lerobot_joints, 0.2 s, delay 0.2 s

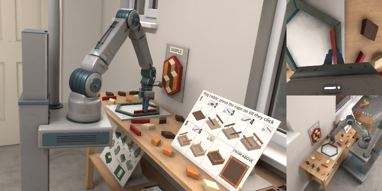R joints -40 38 -2 111 3 31 24, 433 301 44, 0 1 -100, 21 -98 -1, 13. Torso joints 482. Base. Camera -51 -1260 585, 28 92 -27, 96 -26 9
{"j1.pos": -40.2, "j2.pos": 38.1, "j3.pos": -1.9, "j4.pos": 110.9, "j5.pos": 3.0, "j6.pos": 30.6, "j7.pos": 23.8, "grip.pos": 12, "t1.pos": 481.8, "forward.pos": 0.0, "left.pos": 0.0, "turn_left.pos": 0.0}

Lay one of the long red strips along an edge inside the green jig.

{"j1.pos": -40.0, "j2.pos": 38.7, "j3.pos": -1.8, "j4.pos": 110.7, "j5.pos": 3.0, "j6.pos": 30.5, "j7.pos": 23.6, "grip.pos": 25, "t1.pos": 481.8, "forward.pos": 0.0, "left.pos": 0.0, "turn_left.pos": 0.0}
